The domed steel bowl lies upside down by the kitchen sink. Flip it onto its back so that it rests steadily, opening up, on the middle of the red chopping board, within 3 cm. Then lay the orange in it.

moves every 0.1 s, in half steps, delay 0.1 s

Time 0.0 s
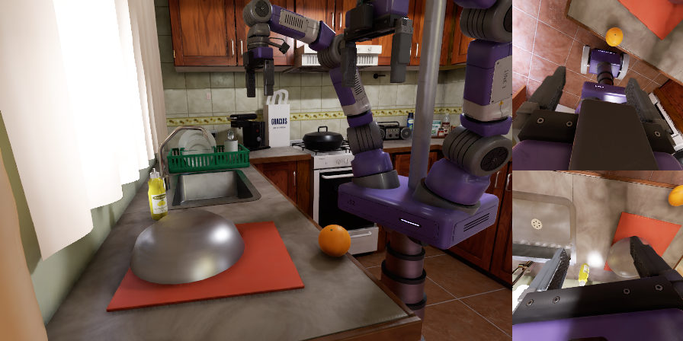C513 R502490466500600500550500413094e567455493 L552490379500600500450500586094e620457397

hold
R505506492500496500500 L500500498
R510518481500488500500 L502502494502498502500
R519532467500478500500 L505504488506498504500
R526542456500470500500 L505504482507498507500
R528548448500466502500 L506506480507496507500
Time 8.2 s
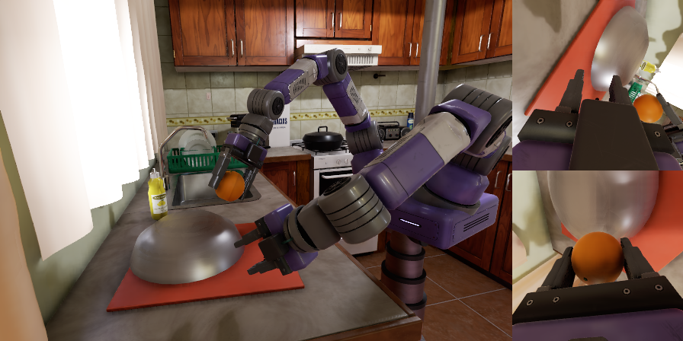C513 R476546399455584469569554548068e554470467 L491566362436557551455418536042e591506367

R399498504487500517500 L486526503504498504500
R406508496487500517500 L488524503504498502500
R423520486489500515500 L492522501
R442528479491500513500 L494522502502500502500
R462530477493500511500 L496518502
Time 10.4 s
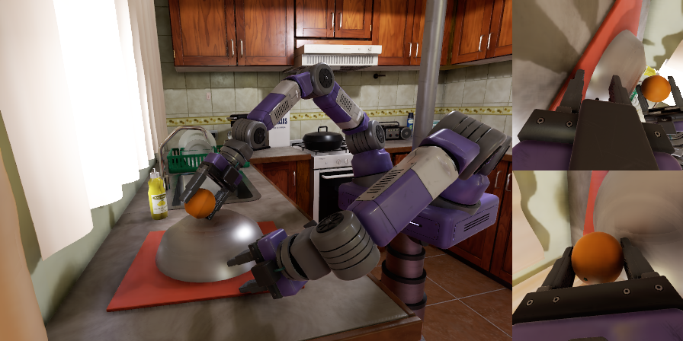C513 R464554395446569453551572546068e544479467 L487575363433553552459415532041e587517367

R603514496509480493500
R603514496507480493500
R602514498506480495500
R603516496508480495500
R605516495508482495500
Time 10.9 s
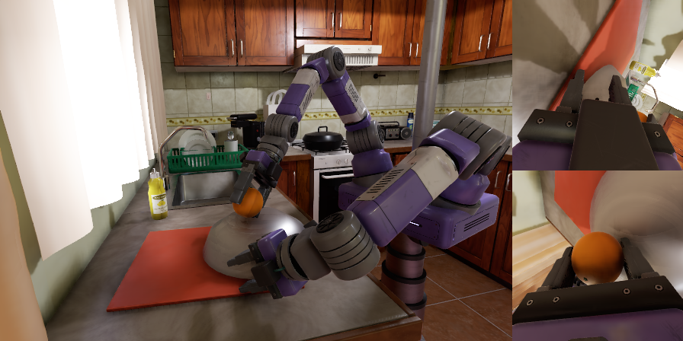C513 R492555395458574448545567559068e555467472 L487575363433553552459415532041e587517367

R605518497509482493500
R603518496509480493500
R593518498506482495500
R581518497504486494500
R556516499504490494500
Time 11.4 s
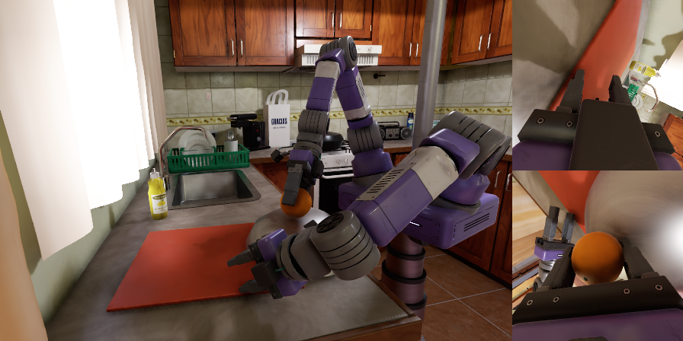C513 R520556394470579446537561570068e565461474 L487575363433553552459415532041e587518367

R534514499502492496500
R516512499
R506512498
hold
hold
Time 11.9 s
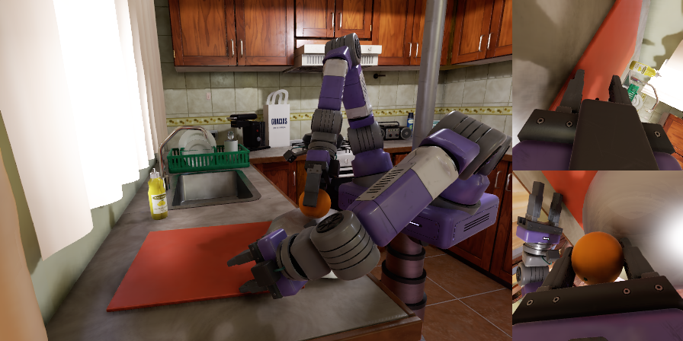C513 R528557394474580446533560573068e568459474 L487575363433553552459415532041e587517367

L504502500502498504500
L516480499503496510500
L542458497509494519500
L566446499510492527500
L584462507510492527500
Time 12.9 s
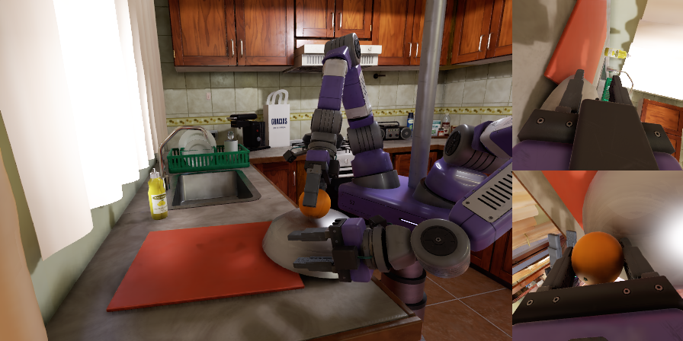C513 R528557393474580446533559573068e568459474 L517564366415523548485403519042e625506349

L597498518510494523500
L597496518510494525500
L595496518508494525500
L595498518508496525500
L587506521510494527500
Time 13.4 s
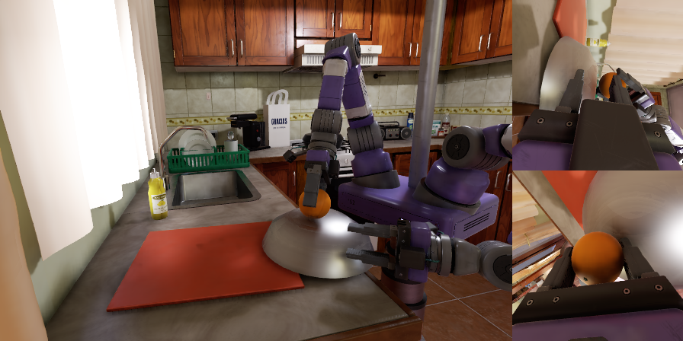C513 R528557393474580446533559573068e568459474 L544563371410500543506401511042e651512346

R502510502 L574518526512492529500
R500498504504500496500 L552528528512492531500
R497484510508498497500e497498518 L534536531512492531500
R488468525510494499500e493492538 L523542534512492531500
R482462547514490497500e483492555 L521542536512492531500
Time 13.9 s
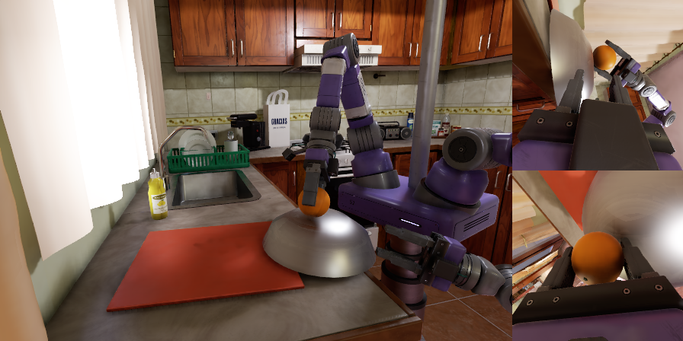C513 R528555394476583449534556575068e567459476 L562568378411470535533405503042e666533348

R470468568518488495500e479494560 L521542534512492531500
R463480581520488496500 L521544532512492531500
R458486591520488496500 L521546534512492531500
R458490597522488496500 L521544534512492531500
R456492597522488496500 L519540534512490531500
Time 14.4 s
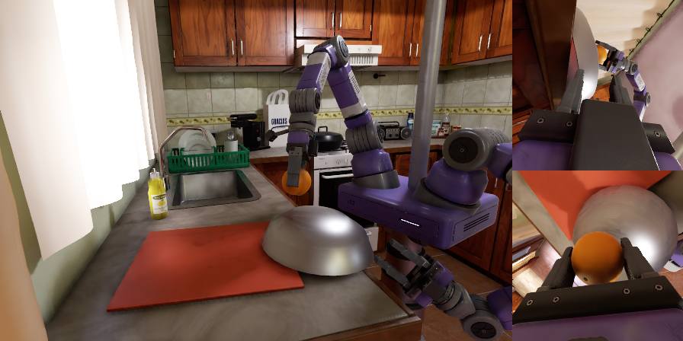C513 R520548413484591462527541587068e562457492 L568580387422441522560420497042e666565356

R454494597522488498500 L513532535512490531500
R454498599522488498500 L497510536512492529500
R456502599522488496500 L479486536510492529500
R454504599522488496500 L467470531508492525500e438534517
R454504595520488496500 L466462523508494521500e428510496
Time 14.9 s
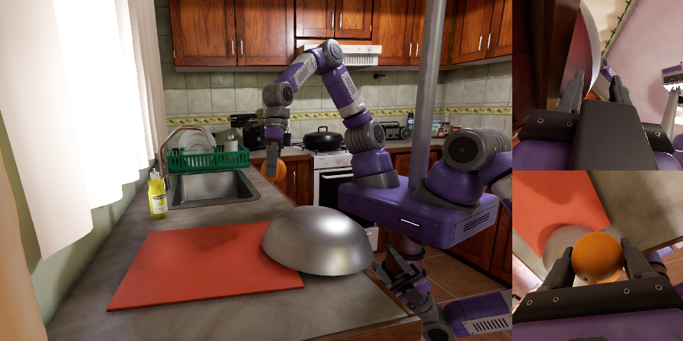C513 R506547444491598482516519597068e560459502 L568584398444418508582443496042e654588370

R463502579518490497500 L473460514507496517500e439498489
R471502562514492499500 L479464506505496512500e460498493
R480502543510494499500 L488476501
R490500525 L494486500502498504500
R495500512502500500500
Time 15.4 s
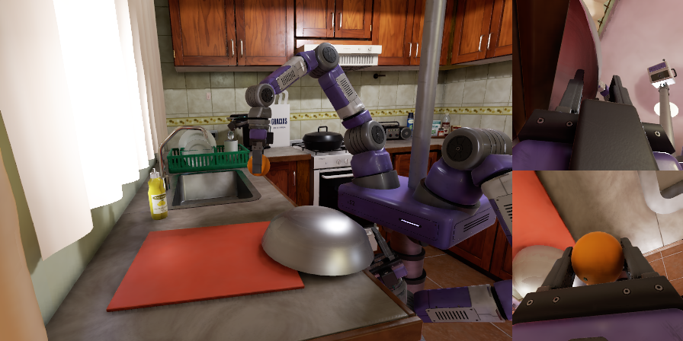C513 R498548461494600494508506599068e558460504 L562576401454411502589454496042e644588368

R498498502502500500500 L500498500
R500498498
hold
L500500500500500500460
L500500500500500500460
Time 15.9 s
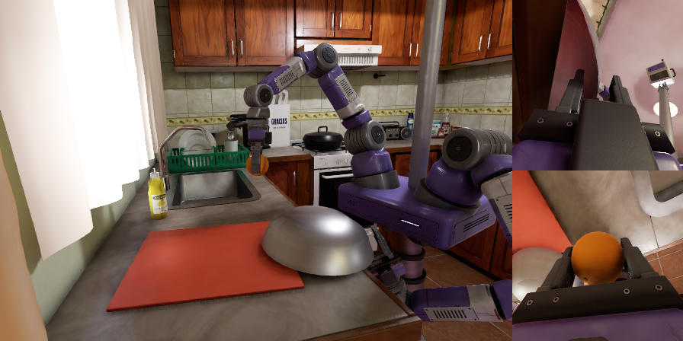C513 R497548462495600496508505600068e557460504 L562575401455411502589455496042e644588368

L500500500500500500460
hold
L500500500500500500465
hold
L498502500
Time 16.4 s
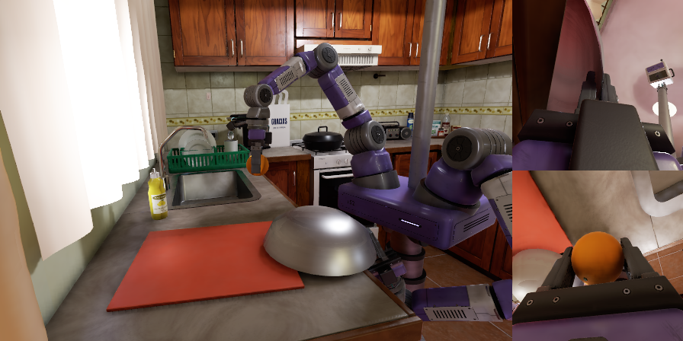C513 R498548462495600496508505600068e557460504 L562574401456410501590456496008e644588368

hold
L496502502
L496490502493500493500
L496472502489500493500
L498450502486500495500
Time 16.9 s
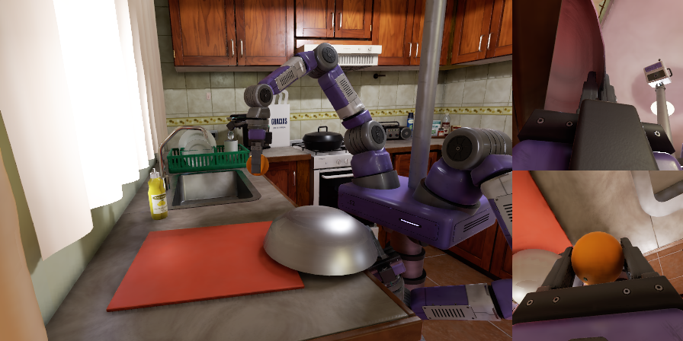C513 R498548462495600496508505600068e557460504 L562572401457410502590457496007e643588368

L500438502484498497500
L504440502488498501500
L502446502492500503500
L500462502494502503500
L502478502
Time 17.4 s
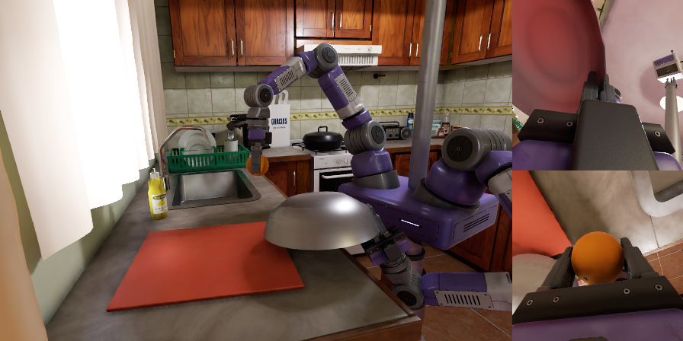C513 R497548462495600496508505600068e557460504 L562558402453412512588453501007e647579360

L502490500
hold
hold
hold
L496490504492500503500
L491480507482500505500
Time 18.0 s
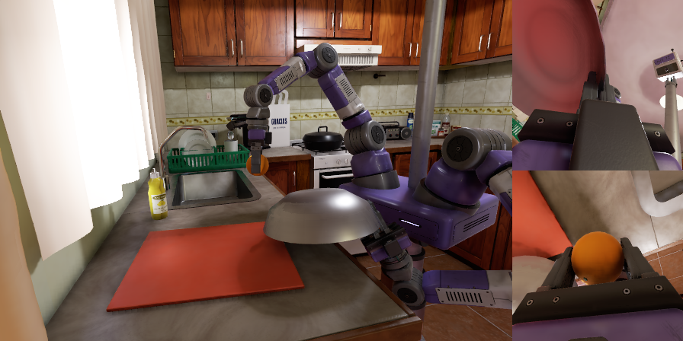C513 R497548462495600496508505600068e557460504 L562556402454412513589454501007e647577359

L485472509473500506500
L479466510467498505500
L475466512464498503500
L475468512464500503500
L473470510463500505500
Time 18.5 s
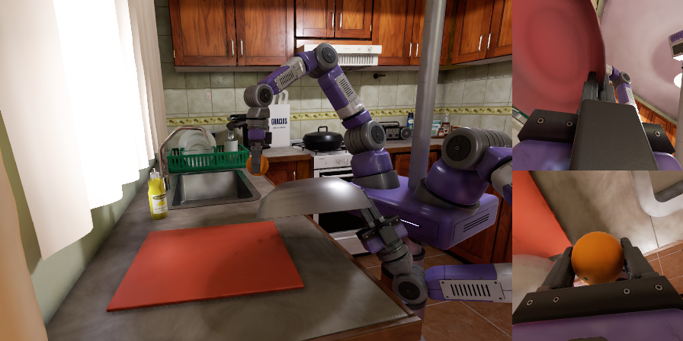C513 R497548462495600496508505600068e557460504 L557549404455418535589457514007e644566352

L471472508463500505500
L471474508463500505500
L469476508463498505500
L467478507464498503500
L467482505466500503500
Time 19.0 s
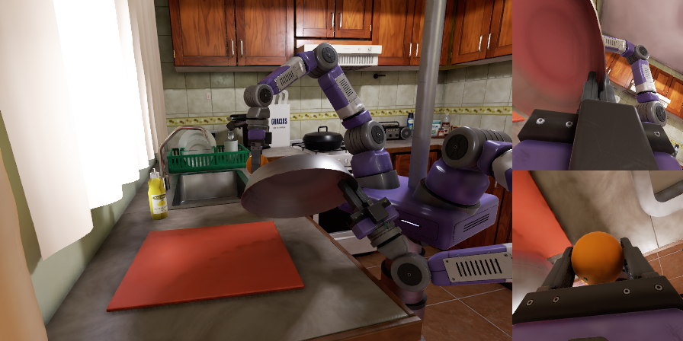C513 R497548462495600496508505600068e557460504 L548542407456435563590466528007e638549346

L467486505465500505500
L466490503463498505500
L466492503463498505500
L464494503465500505500
L462498501465500505500
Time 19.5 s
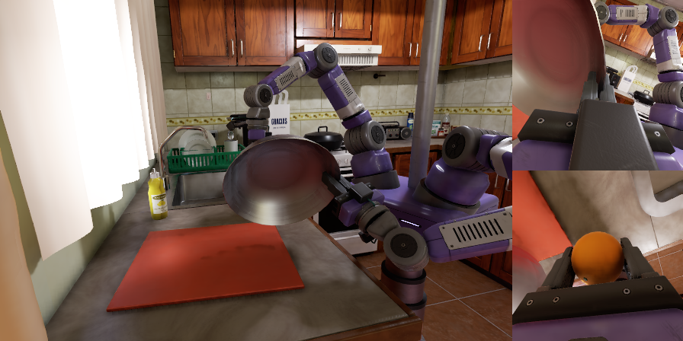C513 R497548462495600496508505600068e557460504 L539539408457461581590479538007e631531345

L462502499463498505500
L464506499463498505500
L464508499466500503500
L464510497466500503500
L464514495463498505500
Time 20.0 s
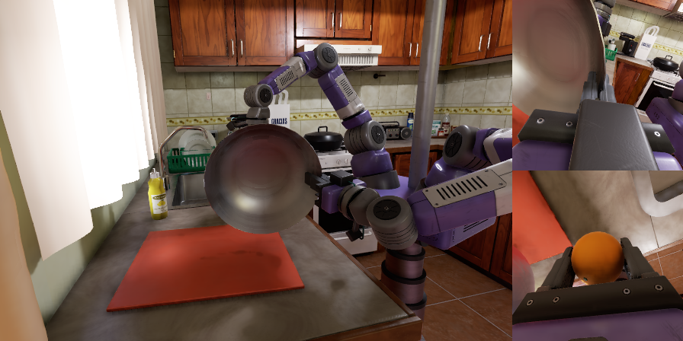C513 R497548462495600496508505600068e557460504 L527541408458494590591496542007e620514348

L464516495464498503500
L464516493464500503500
L464518493464500503500
L465520491464498503500
L467520491466498503500
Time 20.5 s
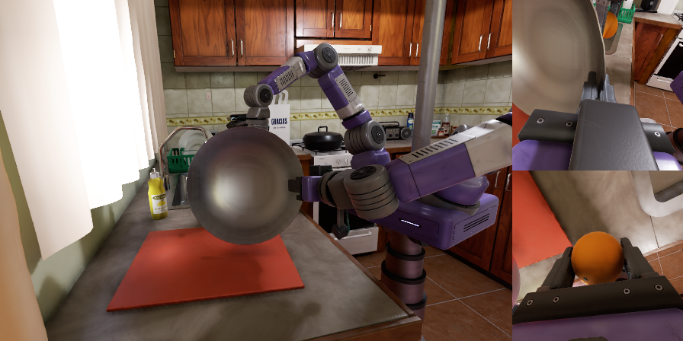C513 R497548462495600496508505600068e557460504 L518545406457523587590510542007e613505353

L469520491466500501500
L471520490464500501500
L469518487464500503500
L471518488464500503500
L473520488464500503500
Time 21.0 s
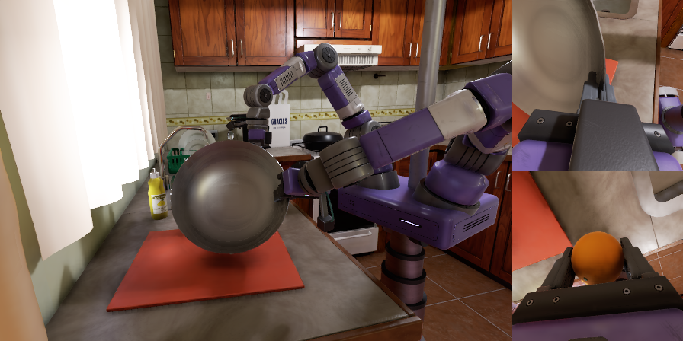C513 R497548462495600496508505600068e557460504 L509551403458552574591523536007e605495362

L477520488464500503500
L477518488464498503500
L479520488464500503500
L481520486464500501500
L483520487464500501500
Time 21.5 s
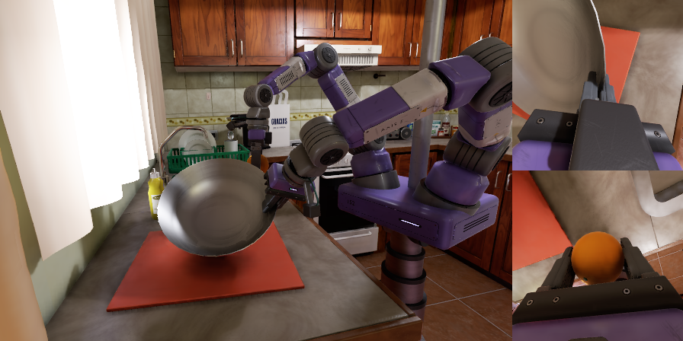C513 R497548462495600496508505600068e557460504 L503557400458575551591533526007e598487372

L485520487464500503500
L487520487464500503500
L489520487464500501500
L493522487464500501500
L495524490466502503500
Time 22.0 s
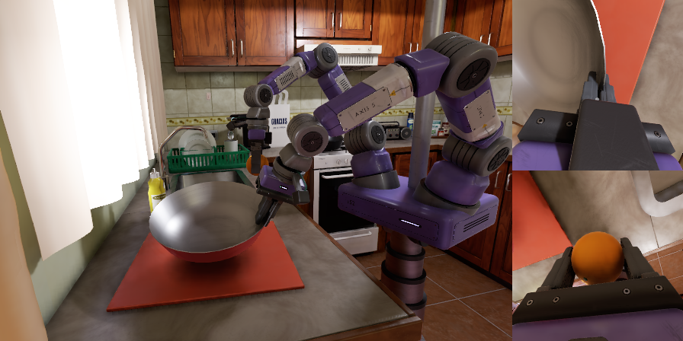C513 R497548462495600496508505600068e557460504 L499564396459589520591539514007e591481385

L497522492476502504500
L498522496488500503500
L498516496494500502500
L500508500
L500500500
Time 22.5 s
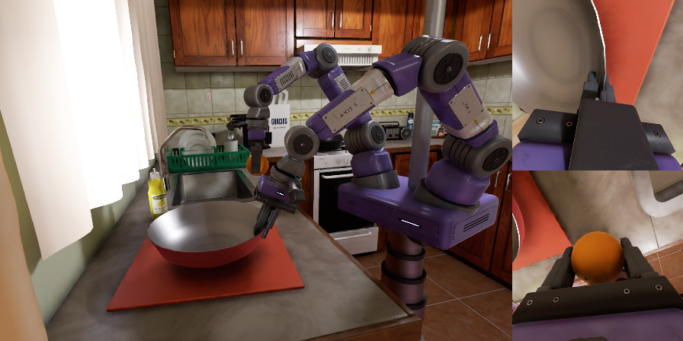C513 R497548462495600496508505600068e557460504 L498571394459591503591541505007e587480393

L500498500
hold
hold
L498500500500500500535
hold
hold
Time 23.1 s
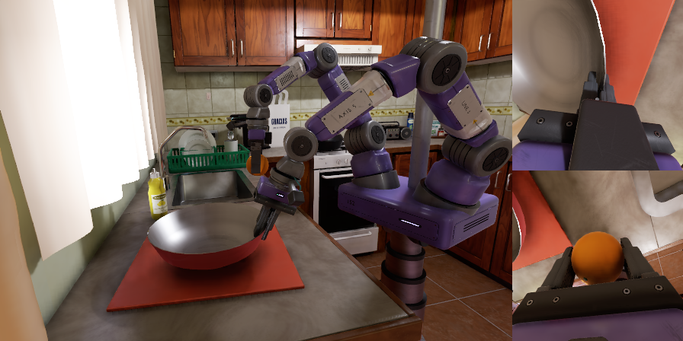C513 R497548462495600496508505600068e557460504 L497571394460592502592540505007e586480393

hold
L502500500
hold
R500498498 L502498500
R495498488500498502500 L510482499
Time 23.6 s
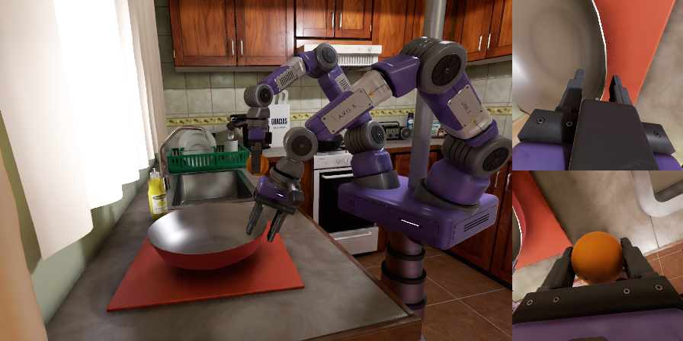C513 R497548462495600496508505600068e557460504 L497571394459591502591541505042e586480393

R490498473498494504500 L518464495
R484498455498490506500 L533446487
R475498436497488508500 L546436476
R468498419497484510500 L556442458e561458487
R463498407495482512500 L563456443e564464479
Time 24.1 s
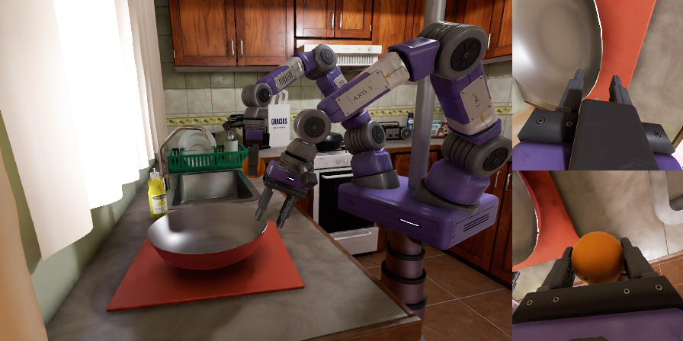C513 R494548453491599494501506600068e554462499 L505560391459591502591541505042e595472392

R462498403495482512500 L566466433
R462498401495480512500 L566470427
R462498401495480512500 L566470427
R462498405495482512500 L564472429
R461504407495482512500 L555476440
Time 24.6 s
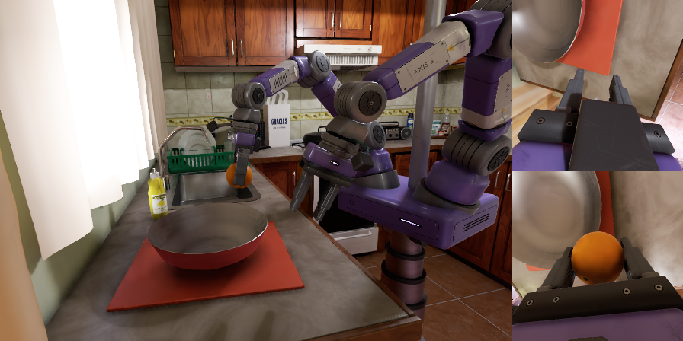C513 R483548426482598488482509598068e545471483 L523549373459591502591541505042e614465385

R461512409495484512500 L542482453
R464530421495486510500 L529488468
R467546435498490506500 L516492481
R472558454498494504500 L507496493
R477564468
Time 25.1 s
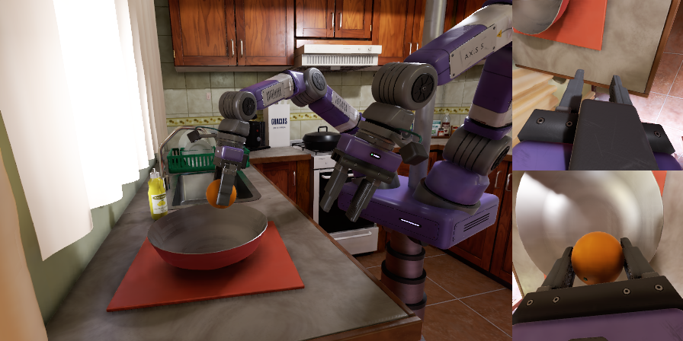C513 R473554403477595482468510594068e538487467 L533545361459591502591541505042e623463382

R480560476
R484554481
R487548485
R489540489
R493530493
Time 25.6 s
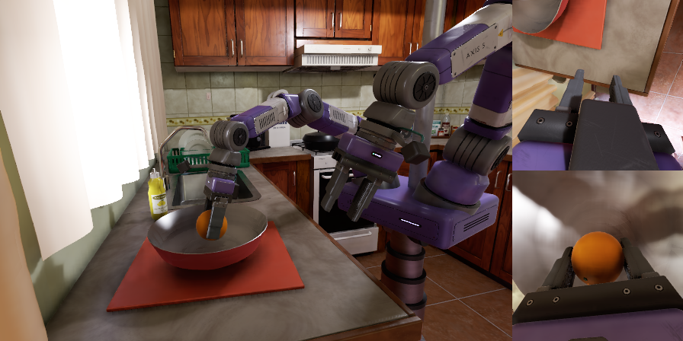C513 R468571396476595481466511594068e534501459 L533545361459591502591541505042e623463382

R494524496
R498516496 L502500500
R498508498
hold
hold
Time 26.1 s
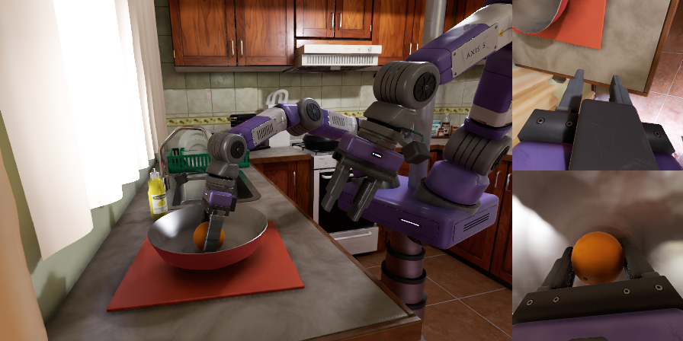C513 R467576394476595480467511594068e534507457 L533545361459591502591541505042e623463382

hold
R500500500
hold
hold
hold
R500500500500500500526
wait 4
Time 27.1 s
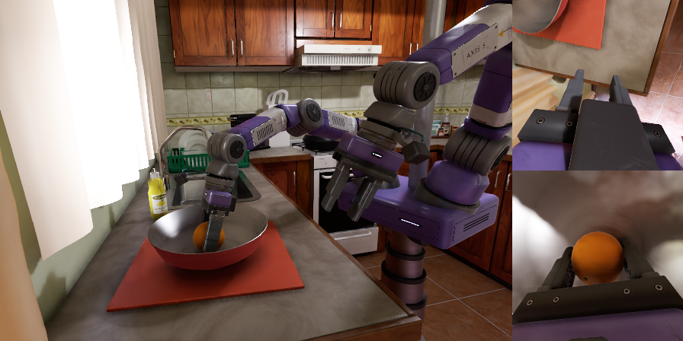C513 R467576394476595481467511594075e534507457 L533545361459591502591541505042e623463382

hold
hold
hold
R502496502
R506482504
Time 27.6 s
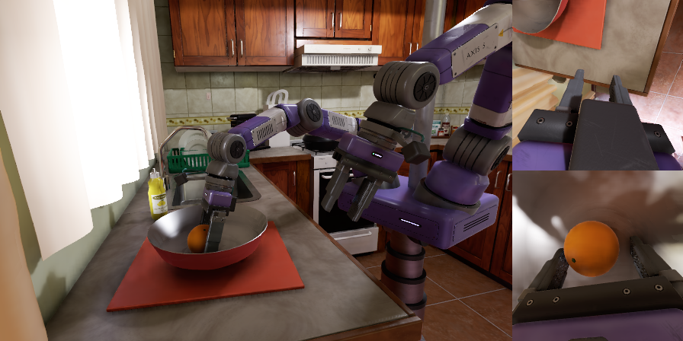C513 R467576394476595481467511594094e534507457 L533545361459591502591541505042e623463382

R509462507
R513442511 L500500500
R515428513
R517416513
R517410513
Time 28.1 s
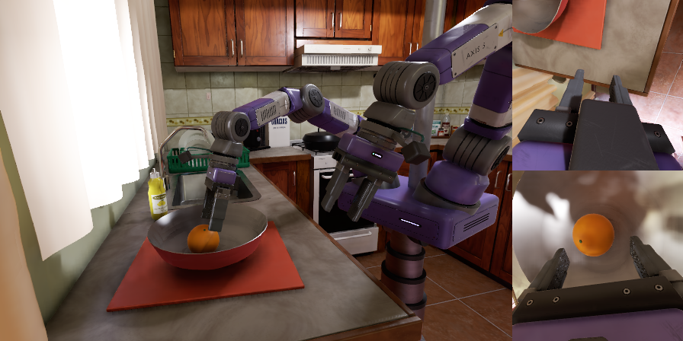C513 R470562397476595480467511594094e536497461 L533545361459591502591541505042e623463382

R517404513
R517408511
R513422511
R509442509
R506462504
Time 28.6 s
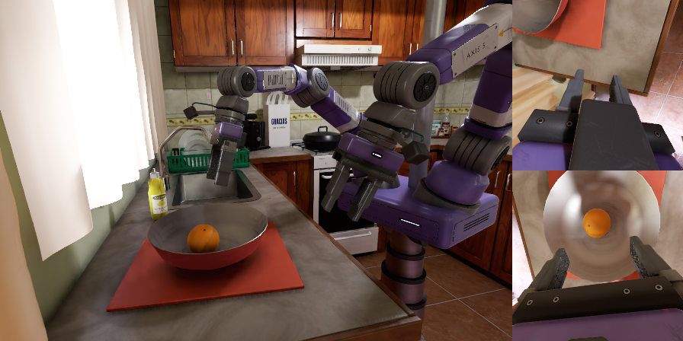C513 R474538400476595480467511594094e540485465 L533545361459591502591541505042e623463382

R504478502
hold
hold
hold
hold
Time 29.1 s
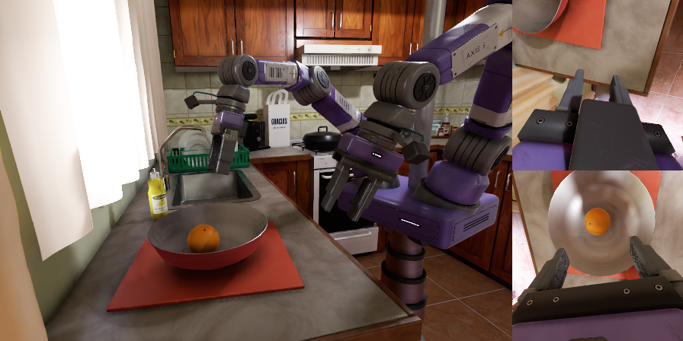C513 R475533401476595481467511594094e541484465 L533545361459591502591541505042e623463382

hold
hold
hold
hold
hold
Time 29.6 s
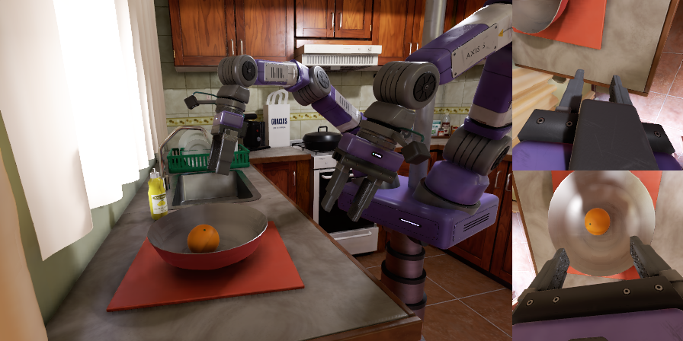C513 R475534401476595481467511594094e541484465 L533545361459591502591541505042e623463382

done
